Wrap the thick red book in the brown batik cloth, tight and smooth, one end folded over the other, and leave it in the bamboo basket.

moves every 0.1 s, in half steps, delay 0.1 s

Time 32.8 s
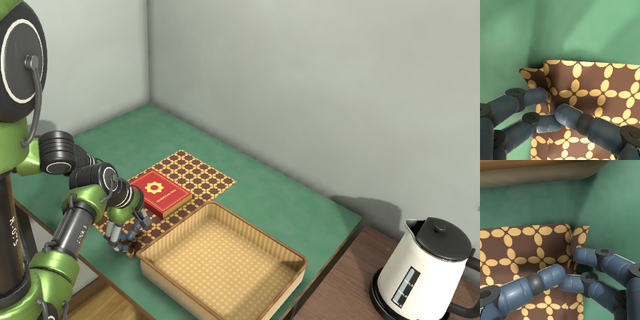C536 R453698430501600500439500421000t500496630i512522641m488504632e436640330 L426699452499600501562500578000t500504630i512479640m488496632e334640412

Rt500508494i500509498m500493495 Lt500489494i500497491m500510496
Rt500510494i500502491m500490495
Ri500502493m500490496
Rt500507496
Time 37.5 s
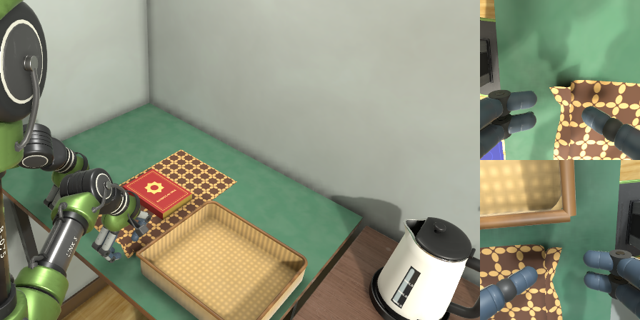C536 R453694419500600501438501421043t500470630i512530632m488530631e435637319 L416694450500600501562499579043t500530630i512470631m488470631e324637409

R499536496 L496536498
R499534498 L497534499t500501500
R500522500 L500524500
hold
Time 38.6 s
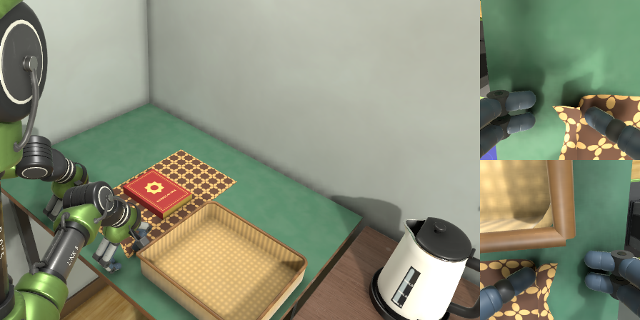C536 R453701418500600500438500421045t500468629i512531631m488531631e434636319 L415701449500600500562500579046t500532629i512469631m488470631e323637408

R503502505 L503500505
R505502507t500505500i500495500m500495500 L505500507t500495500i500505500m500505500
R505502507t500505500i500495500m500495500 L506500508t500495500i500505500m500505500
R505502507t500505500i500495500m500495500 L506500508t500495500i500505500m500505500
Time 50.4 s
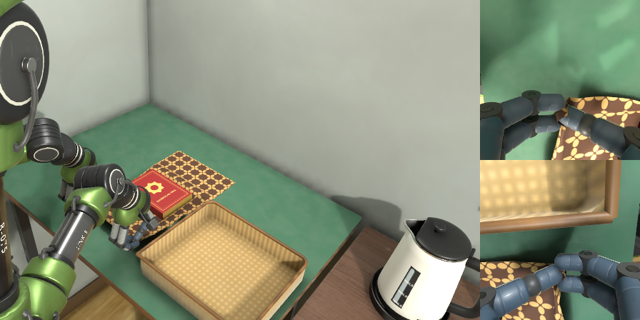C536 R457694424500600500438500421000t500493629i512504631m488504631e433638325 L419693455500600500562500579000t500506630i512496631m488495631e329638409

R521442527 L518448526498500501500
R532426539498500501500 L526434538
R541420552495500503500 L537428550495500503500
R549424564493500505500 L545430561495500506500
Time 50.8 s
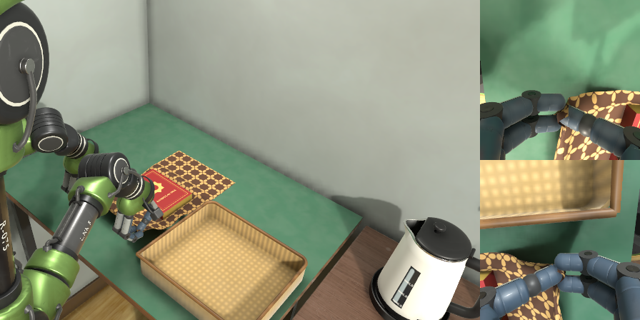C536 R460686427500600500438500421000t500493629i512504631m488504631e433639329 L422687458500600500562500579000t500506630i512496631m488495631e333639410

R557436575492500506500 L553440570493500507500
R563450581492500506500 L558452577493500507500
R567466587489500505500 L561468582492500506500
R569482589491500504500 L562482583492500506500
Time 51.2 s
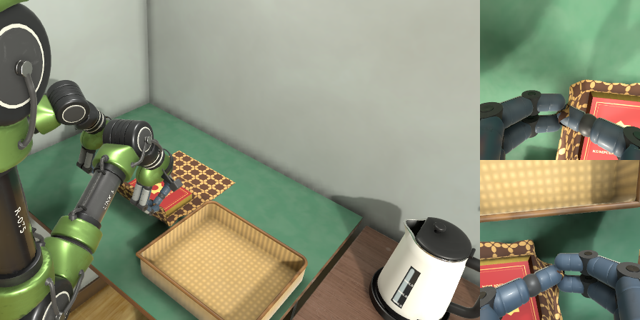C536 R468676438497600496438495421000t500493629i512504631m488504631e436641346 L430677469497600496562505579000t500506630i512496631m488495631e348641416

R566502588490500507500 L562500583492500506500
R566520585492500506500 L561516582493500507500
R560542580491500508500 L558536577491500508500
R558556574492500506500 L553550570490500507500
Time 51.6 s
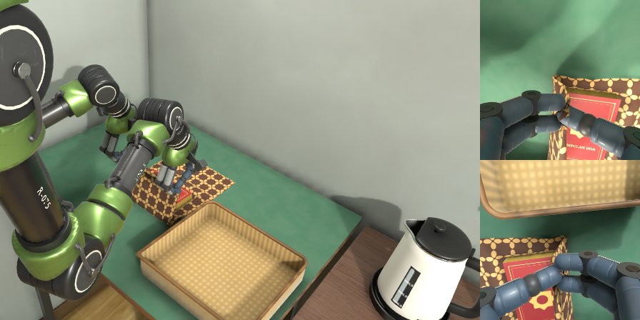C536 R479675452493599490439488422000t500493629i512504631m488504631e443640366 L440676482493599491561512578000t500506630i512496631m488495631e364640426

R548566562492500506500 L543562558492500506500
R539568549493500505500 L535564547493500505500
R527562535495500503500 L524556535495500503500
R518550522497500502500 L517546525497500502500
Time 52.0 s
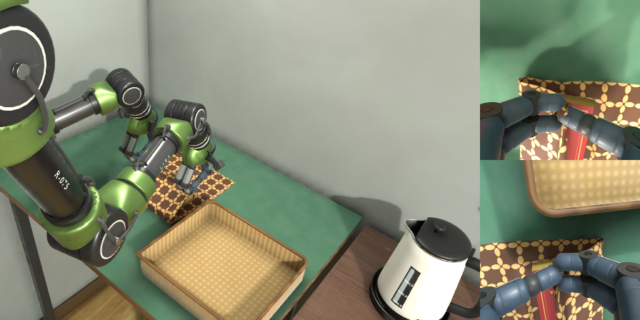C536 R488685463489598485439481423000t500493629i512504631m488504631e450636379 L448685492488598485561519577000t500506630i512496631m488495631e375637435

R509532513 L509528513
hold
hold
hold
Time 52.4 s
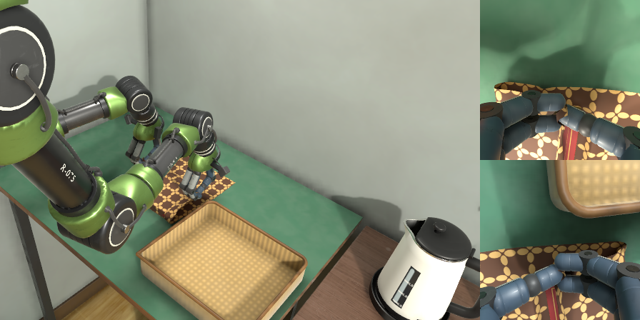C536 R490692467488598483440479423000t500493629i512504631m488504631e452634383 L450691496487598484561521577000t500506630i512496631m488495631e378635438

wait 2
Rt500506496i500496497m500496497 Lt500494495i500504497m500505496
Rt500494499i500508499m500509500 Lt500506499i500492500m500493499
Rt500483500i500519500m500519500 Lt500517500i500481500m500482500
Rt500478500i500524500m500524500 Lt500522501i500476501m500477501
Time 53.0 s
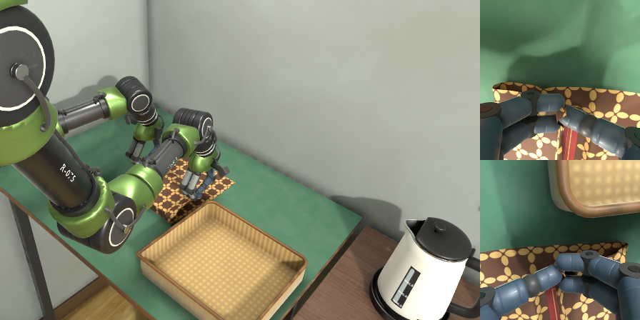C536 R490692467488598483440479423000t500492628i512507630m488507630e452634383 L450691496487598484561520577000t500508628i512493630m488493630e378635438

Rt500479500i500521500m500519500 Lt500521500i500479500m500481500
Rt500488500m500512500 Lt500513500m500488500
Ri500506500m500506500 Lt500506500
Lm500497500
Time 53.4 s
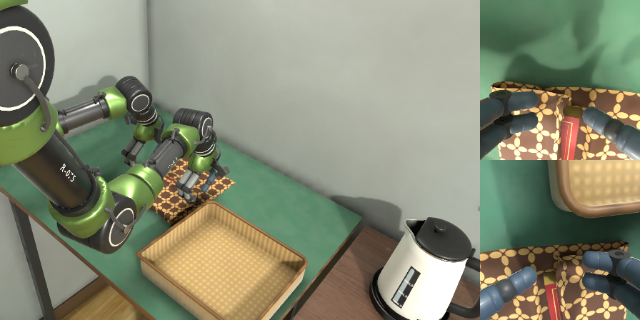C536 R490692467488598483440479423043t500469629i512530630m488529631e452634383 L450691496487598484561520577043t500531629i512470631m488471631e378635438

Li500499500
hold
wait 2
R492498503505500497500 L505498494505500497500
R482496510515500490500 L516496484515500490500
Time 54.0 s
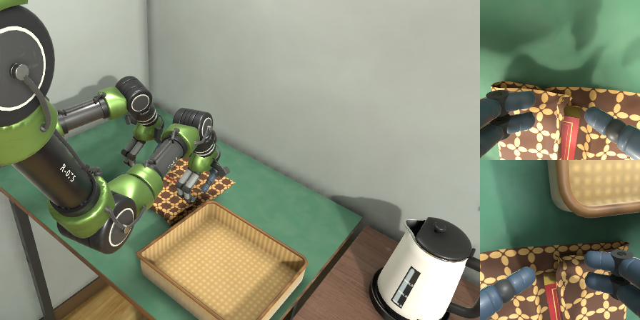C536 R490692467488598483440479423045t500468629i512531631m488531631e452634383 L450691496487598484561520577046t500532630i512469630m488469631e378635438

R468494517525500483500 L527494472525500480500
R459492521532500476500 L532494466533498474500
R460496523535500473500 L533498467538500471500
R467504523537500472500 L531506478538500471500
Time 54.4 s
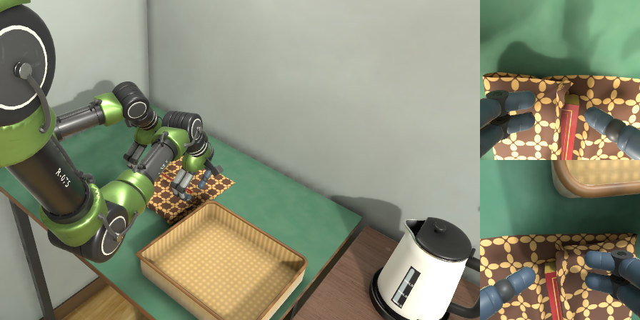C536 R487691469495600493438492422045t500468629i512531631m488531631e448636378 L454691493495600494562507578046t500532630i512469630m488469631e374637433

R482510527533500477500 L531510496532500476500
R501510533523500484500 L531510517
R517506539513500491500 L533504531509500492500
R528504541 L533502541
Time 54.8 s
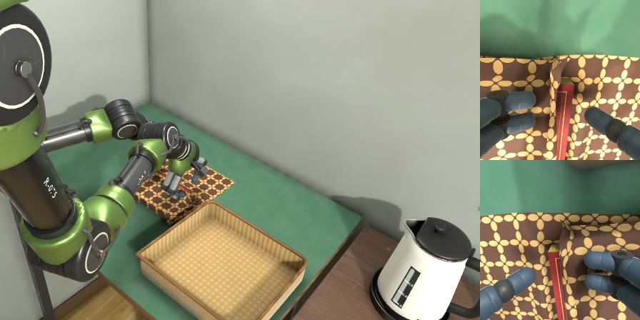C536 R483692474509599511439514422045t500468629i512531631m488531631e444638371 L459692492509599513561485578046t500532630i512469630m488469631e369639428

R533490541498500501500 L532488543498500501500
R534468542490500507500 L532468543490500507500
R545456547481500515500 L536458555482500512500
R560462558473500521500 L542464575473500521500
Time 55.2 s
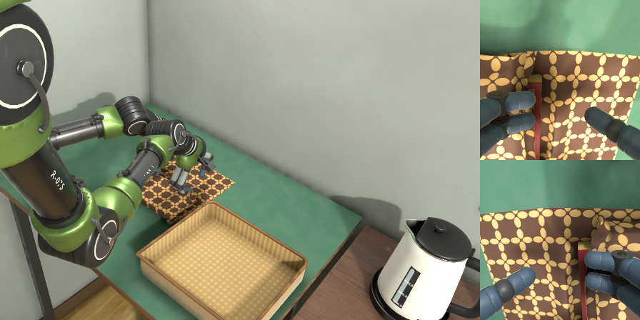C536 R488692481509599512439515422045t500468629i512531631m488531631e446636378 L465691498509599512561485578046t500532630i512469630m488469631e375637433

R569476562470500523500 L546476585470500523500
R566486557473500521500 L541484581472500522500
R547492540481500515500 L528490558479500515500
R525492519 L514490531
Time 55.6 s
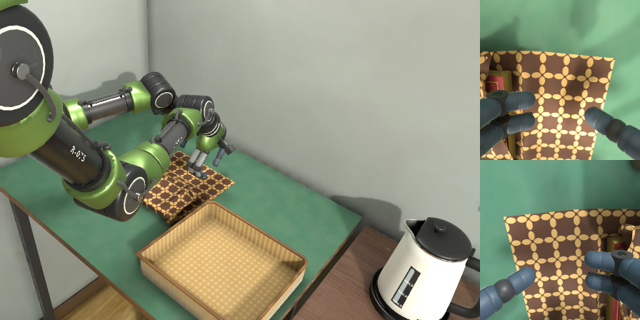C536 R498687490498600497438496422045t500468629i512531631m488531631e456625398 L472687510497600497561504579046t500532630i512469630m488469631e392627447

R507492503497500502500
hold
L498496497
hold
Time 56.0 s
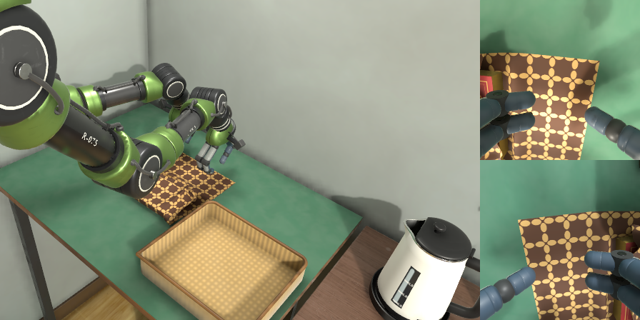C536 R501686493494600492438490422045t500468629i512531631m488531631e460621403 L474686514494599492561510578046t500532630i512469630m488469631e397622453

hold
hold
R500498500
hold
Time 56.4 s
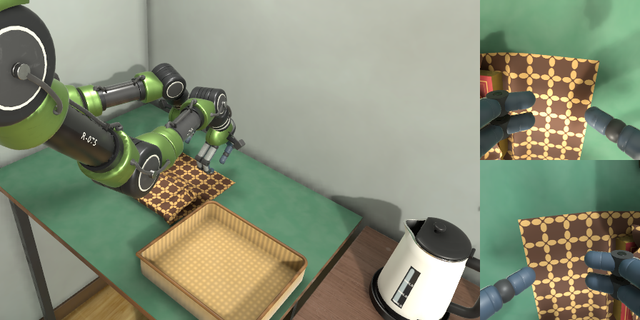C536 R501687493494600492438490422045t500468629i512531631m488531631e460620403 L474686515494600492561510579046t500532630i512469630m488469631e397621453

hold
hold
hold
R497504495502500499500t500496504i500504504m500504504 L497504495502500499500t500504504i500496504m500496504
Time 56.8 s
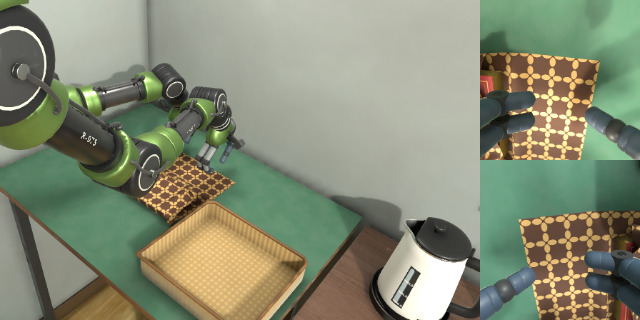C536 R501686493494600492438490422045t500468629i512531631m488531631e460620404 L474686514494600492561510579046t500532630i512469630m488469631e397622453

R495512489503500498500t500488515i500513515m500512515 L494512487505500497500t500512514i500488515m500487515
R489522481507500495500t500483515i500518515m500518515 L489522481508500494500t500516515i500482515m500482515
R486530476510500493500t500481511i500514510m500514510 L487530475510500493500t500518511i500486510m500486510
R486534476510500493500t500488504i500511504m500511504 L486534476508500494500t500512504i500489503m500489503
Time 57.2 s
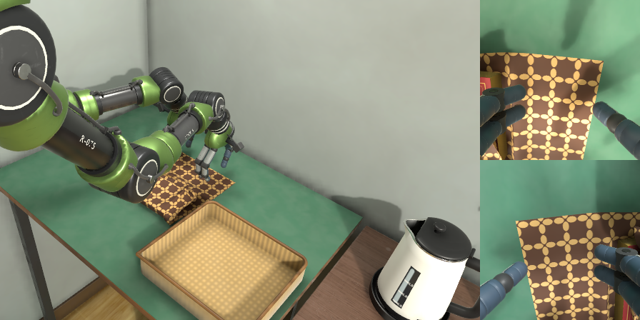C536 R501689491496600494438493422075t500454643i512546645m488546645e459622402 L473689513496600495561507579074t500545643i512454645m488454645e396623451

R489534481508500494500i500506501m500506501 L489534481507500495500i500494501m500494501
R494532487 L494532487505500497500
R498530494 L497530492
R499526498 L498526497
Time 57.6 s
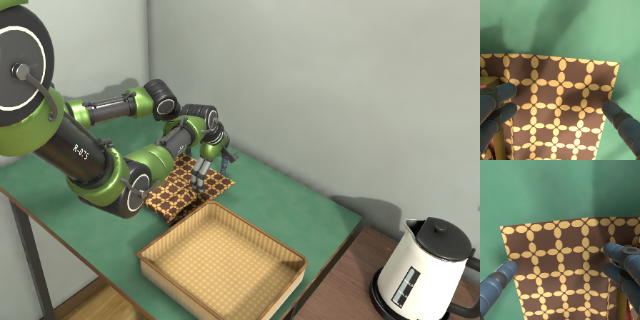C536 R499694489498600498438498421091t500445645i512554647m488553647e457626396 L472694510498600498561502579091t500554645i512447646m488446647e392627447

R499522498 L499522498
hold
hold
Rt500499500
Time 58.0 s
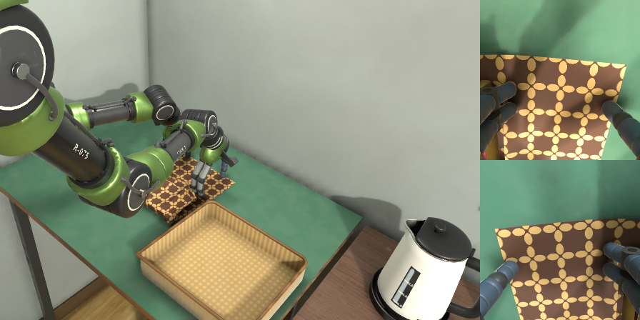C536 R499697489499600499438499422091t500446645i512554647m488554647e457626397 L472697510499600499561501579091t500554645i512446646m488446647e392627447

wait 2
R497506495t500506500i500491500m500491500 L498506497t500494500i500506500m500508500
R495506493i500489499m500489499 L497506495m500511499
R494506492i500495500m500495500 L494508492i500506500
R493506490t500501500i500494500m500494499 L493506490t500494500i500506500m500506500
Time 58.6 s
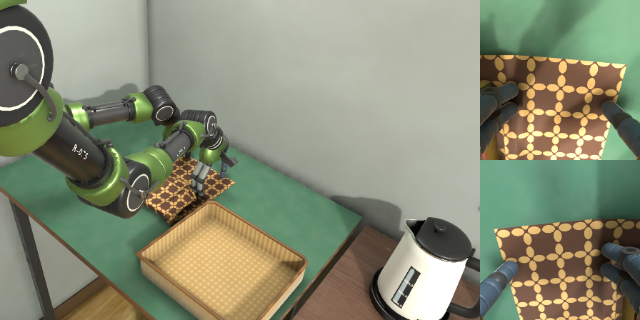C536 R499697489499600499438499422086t500446645i512550646m488549646e457626396 L472697510499600499561501579087t500553645i512449646m488449646e392627447

R492506488t500507501m500497501 L490506490t500498501m500504500
R491506487t500512501i500493501m500493501 L489506488i500506500
R491506487t500519500i500489500m500490500 L489506488t500495501i500503501m500503500
R491508487m500490500 Lt500488501i500506501m500506500
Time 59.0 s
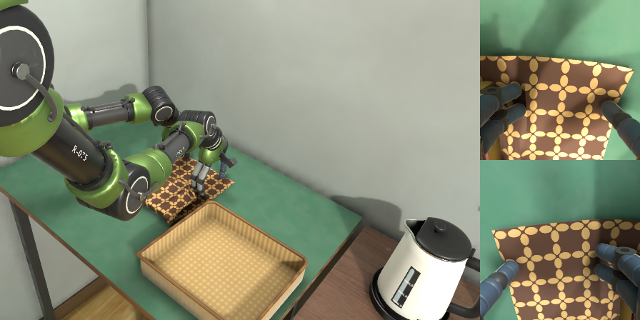C536 R499697488499600499438499421079t500448645i512544646m488544646e456627395 L471697509499600499561501579082t500553645i512452646m488457646e391628446

Rt500515499i500490499m500491498 L492508491t500482499i500509500m500509499
Ri500494497m500495496 Lt500483499i500509500m500509499
Rt500505500i500497498m500499497 Lt500485499i500510500m500508496
Rt500502501i500501498m500503498 L497508495t500491500i500509500m500505494
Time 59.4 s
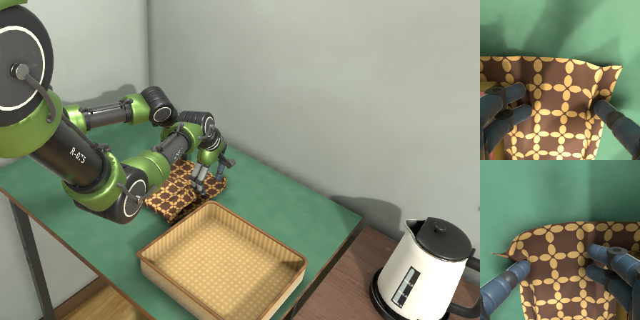C536 R498697487499600500438499421057t500460645i512535645m488533645e455628394 L470697508499600499561501579066t500543645i512456646m488464645e390628445

Rt500500501i500504498m500504498 Lt500497500i500506500m500500495
Rt500499501i500504499m500504499 Lt500500501i500504499m500496497
Rt500496499i500508502m500508503 Lt500501500i500502499
Rt500495499 Lt500502500i500501499m500496499
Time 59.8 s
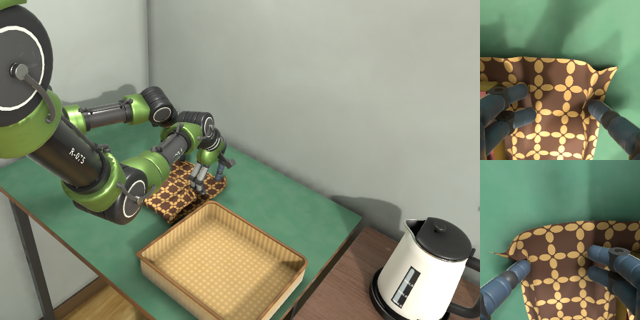C536 R498697487499600500438500421060t500459645i512537643m488536642e455628394 L470697508499600499561501579059t500539645i512459646m488468640e390628445

R501502497t500504489i500494488m500498493 L499502498t500499500i500501499m500500499
R504488502t500509486i500490488m500490488 L501490502t500493499i500505499m500504498
R511476509t500505500i500498500m500496499 L504478512t500490499i500507499m500506498
R523466516t500508498i500497500m500495498 L507470524t500491498
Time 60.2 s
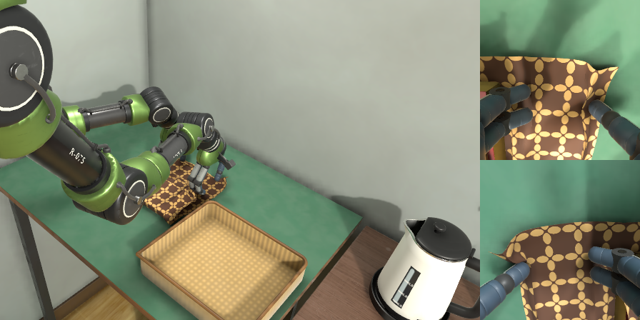C536 R498697487499600499438498421055t500462637i512534636m488536638e455628394 L470697508499600499561501579058t500539645i512462645m488466638e390629445

R534470521498500501500t500510497i500493498m500493497 L509470538498500501500i500504498
R546482524497500502500t500500493i500498493m500498493 L508480550497500502500m500502499
R553492527t500498494i500500494m500500494 L508490558t500499499
R545500523497500502500t500494500i500505500m500505500 L505496550497500502500t500506491i500497491m500497494
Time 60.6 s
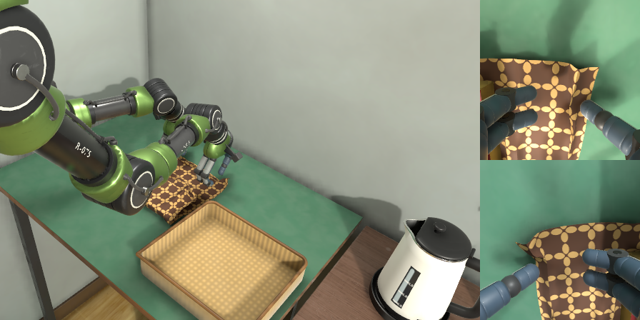C536 R503693490498600498438497421041t500471633i512529635m488529634e459624399 L472693513498600498561502579043t500530643i512468643m488471637e393626449

R528500512t500502498i500499499m500499499 Lt500503487i500500488m500497494
Rt500499500i500501500m500501500 L499498513t500503490i500496493m500498495
Rt500504498i500497498m500497498 Lt500500494i500500495
Rt500506497i500496498m500496498 Lt500501501i500499500m500502499
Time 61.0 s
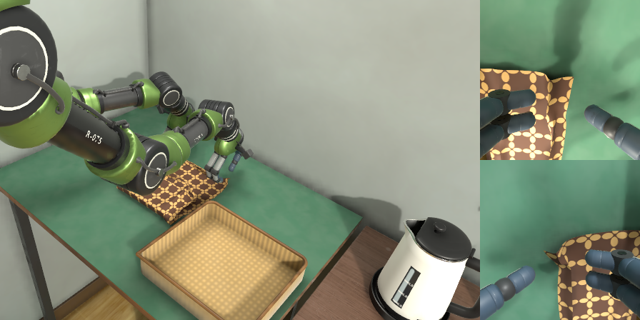C536 R509693493497600496438495422046t500468631i512532632m488531632e463619404 L473693520497600497561505579047t500533632i512468633m488469631e397621454

Rt500508497i500494498m500494498 L498498497t500502501i500500499m500499500
Rt500499499i500499499m500500499 Lt500499499i500501500m500501500
Rt500495501i500503500m500503500 Lt500495497i500503499m500503499
L499498498t500491496i500506499m500505499
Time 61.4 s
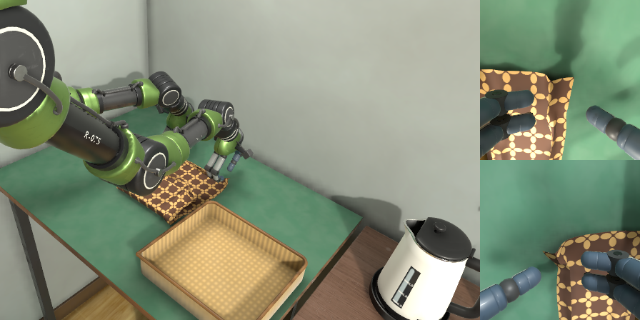C536 R508693493497600496438495422037t500473628i512527630m488527630e463619404 L473693520497600497561504579048t500534632i512467632m488470630e397621454

Lt500493497i500505498m500505499
Rt500499500i500501500 L497498499t500503500i500499499m500497501
R502498499 L498498501
R506498501 L499498506
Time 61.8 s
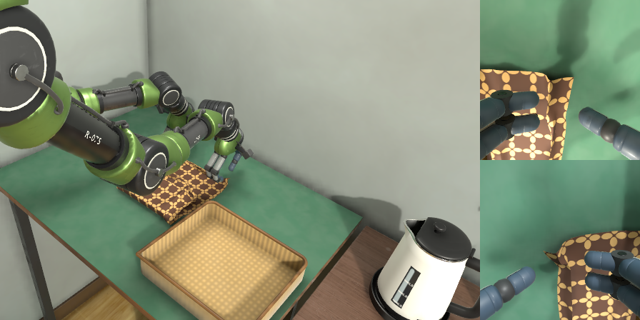C536 R508693493497600496438495422046t500468630i512531631m488531631e463619404 L473693520497600497561504579037t500527628i512472631m488474629e397621454

R508498502 L500498507
R507498503 L501500509498500501500
hold
hold
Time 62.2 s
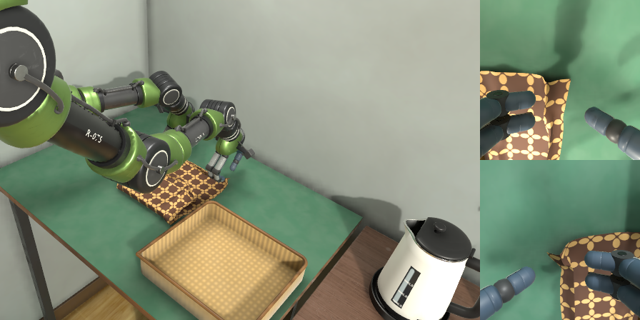C536 R510693494497600496438495422046t500468630i512531631m488531631e464618405 L473693521497600497561505579046t500532629i512469631m488469630e397620455

R501498497
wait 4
R498498497
R497498495
hold
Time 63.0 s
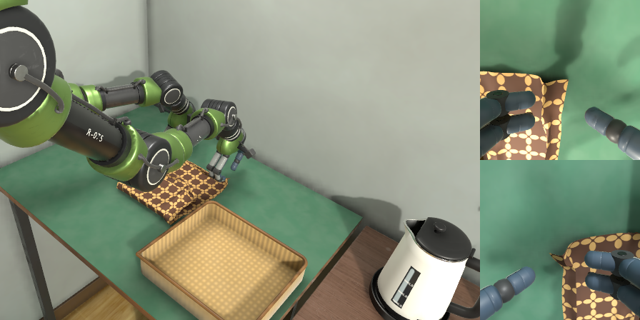C536 R510693494497600496438495422046t500468630i512531631m488531631e464618405 L473693522497600496561505579046t500532629i512469631m488469630e398619456

hold
hold
R501508497 L498508497
R503518498 L498520497
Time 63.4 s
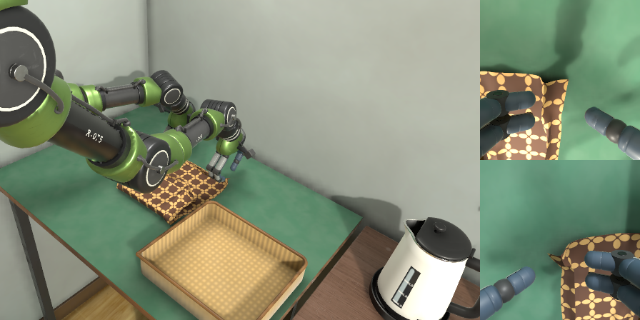C536 R510693493497600496438495422046t500468630i512531631m488531631e464618405 L473693522497600496561505579046t500532629i512469631m488469630e398619456

R503528498 L498530497
R503532498 L498534497
R502532499 L498532497
R501528497 L498526497
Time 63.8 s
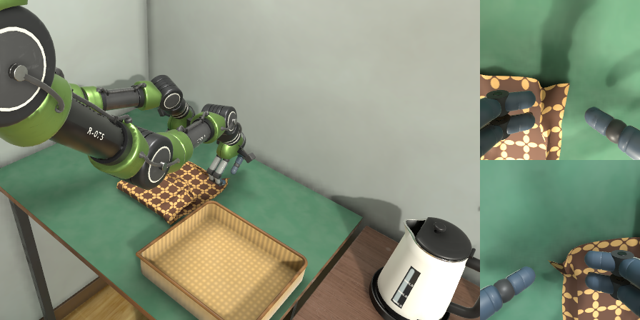C536 R510697493497600496438495422046t500468630i512531631m488531631e465616406 L473697521497600496561505579046t500532629i512469631m488469630e399619457

R499518498 L499516498
hold
hold
R497502495 L496502498
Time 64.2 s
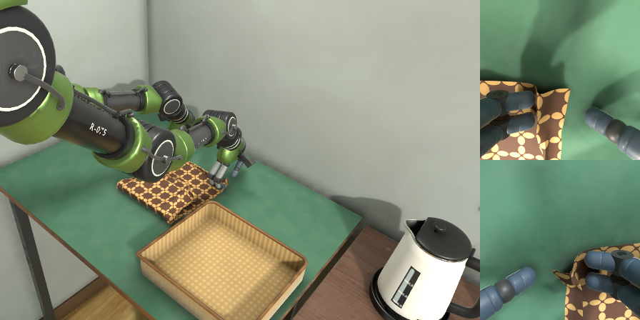C536 R511700494497600497438496422045t500469629i512531631m488531631e466614408 L473701521497600496561505579045t500532629i512469631m488469630e400617457

hold
Rt500499501 Lt500501501
hold
R497502495t500504501i500495500m500495500 Lt500496501i500505500m500505500
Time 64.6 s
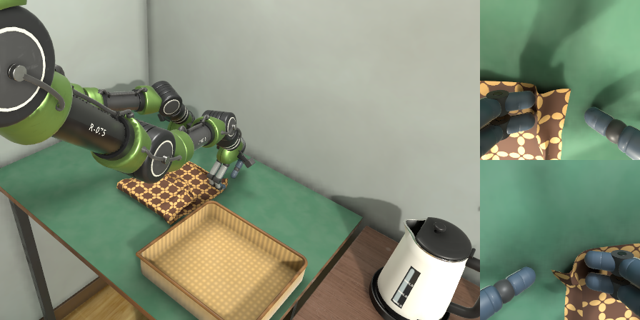C536 R511701494497600497438496422045t500468629i512531631m488531631e466615408 L473701521497600496561505579045t500532629i512469631m488469630e400617457

R495500493 L494500495
R493500490t500505500i500495500m500495500 L492502491t500495500i500505500m500505500
R491502487t500505500i500495500m500495500 L489502488t500495500i500505500m500505500
R490502485t500505500i500495500m500495500 L490502485t500495500i500505500m500505500
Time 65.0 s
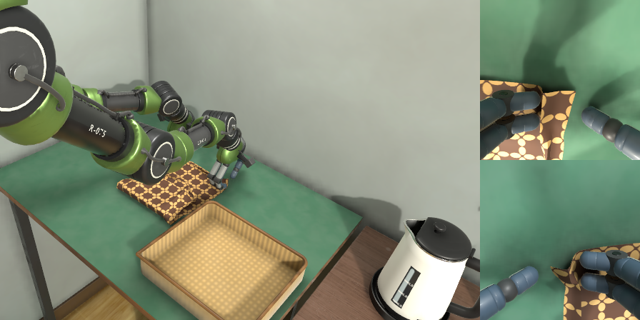C536 R511700493497600497438496422037t500472630i512526631m488526630e465615407 L473701521497600496561505579037t500528629i512474631m488474630e399618457

R491502487t500505500i500495500m500495500 L490500485t500495500i500505500m500505500
R491500487t500505500i500495500m500495500 L490500485t500495500i500505500m500505500
R492500488t500505500i500495500m500495500 L489500488t500495500i500505500m500505500
R492500488t500505500i500495500m500495500 L489500488t500496500i500505500m500505500
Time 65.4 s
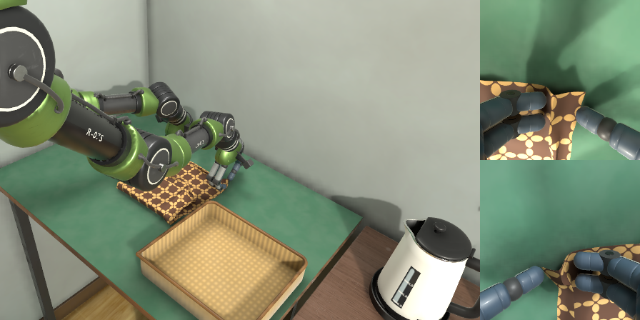C536 R510701492497600497438496422026t500477629i512520631m488520630e464617405 L471701519497600496561505579026t500523629i512480631m488480630e397620455

R492500488t500505500i500495500m500495500 L490500490t500496500i500505500m500505500
R492500488t500505500i500495500m500495500 L492500488t500496500i500505500m500505500
R490500490t500505500i500495500m500495500 L492500488t500496500i500505500m500505500
R492500491t500504500i500495500m500495500 L492500488t500496501i500505500m500505500
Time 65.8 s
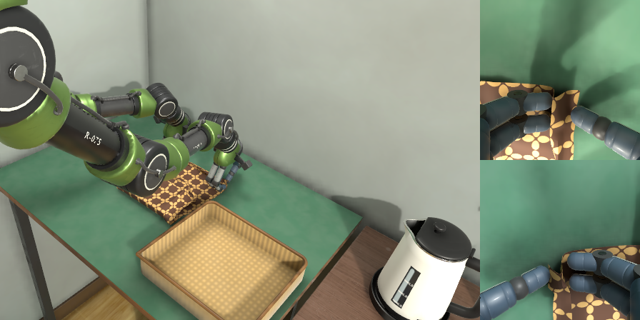C536 R509701491497600497438496422015t500483629i512515631m488515630e463619404 L470701518497600496561505579016t500518629i512485631m488486630e396622454

Rt500504500i500495500m500495500 Lt500496501i500505500m500505500
Rt500504501i500495500m500495500 L494500495t500496501i500505500m500505500
R498498497t500504501i500495500m500495500 L495500496t500495500i500505500m500505500
Rt500504501i500495500m500495500 Lt500495500i500505500m500505500
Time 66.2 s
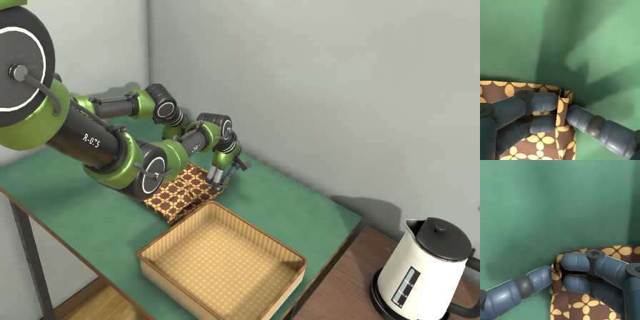C536 R508701490497600497438496422005t500487629i512509631m488509631e463620402 L470701517497600496561505579006t500514630i512491631m488491630e395623452

Rt500505500i500495500m500495500 Lt500495500i500505500m500505500
Rt500505500i500495500m500495500 Lt500495500i500505500m500505500
Rt500505500i500495500m500495500 Lt500495500i500505500m500505500
Rt500505500i500496500 Lt500495500
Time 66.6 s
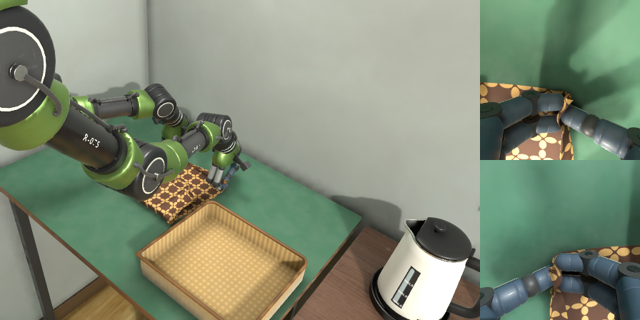C536 R508701490497600497438495422000t500492630i512504631m488504631e462620402 L469701517497600496561505579000t500509630i512496631m488496631e394623452

Rt500501499i500498499m500499499 Lt500498499i500502499m500502499
Rt500505496i500496497m500496497 Lt500494496i500505496m500505497
Rt500508494i500493495m500493495 Lt500491494i500508495m500507495
Rt500510493i500492495m500492495 Lt500490494i500508495m500508495
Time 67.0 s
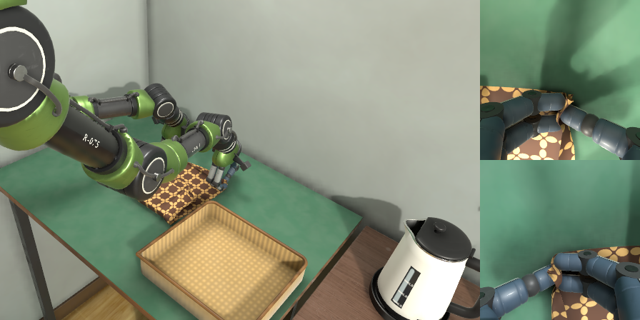C536 R508701490497600497438495422000t500492630i512503631m488504631e462620402 L469701517497600496561505579000t500508630i512496631m488497631e394623452

Rt500510494
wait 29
R497482495 L498486497
R494464492 L495470493
R490442485502500499500 L493448490503500498500
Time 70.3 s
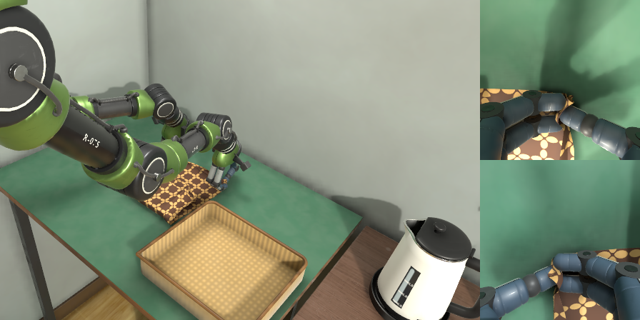C536 R508700490497600496438495422000t500493629i512503631m488503631e462621402 L469701517497600496561505579000t500508630i512496631m488497631e394623452

R484426477505500497500 L487432485505500497500
R475416464507500493500 L476424473508500494500
R465414449510500490500 L466420458510500490500
R452422434510500490500 L455428441510500490500
